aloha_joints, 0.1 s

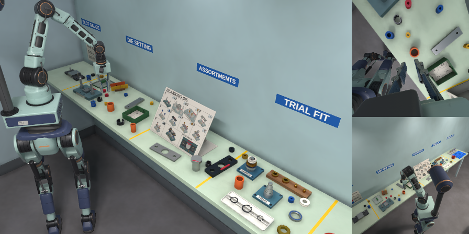R joints 27 25 -41 122 25 42 -100, 215 -353 169, 1 0 -100, 25 -97 0, 29. Torso joints 420. Base. Camera -1633 -466 1089, 83 -16 -53, -19 -98 0
[0.479, 0.433, -0.719, 2.127, 0.444, 0.728, -1.747, 0.21, 0.420, 0.000, 0.000, 0.000]

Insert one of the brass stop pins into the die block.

[0.493, 0.438, -0.720, 2.123, 0.439, 0.728, -1.748, 0.21, 0.420, 0.000, 0.000, 0.000]
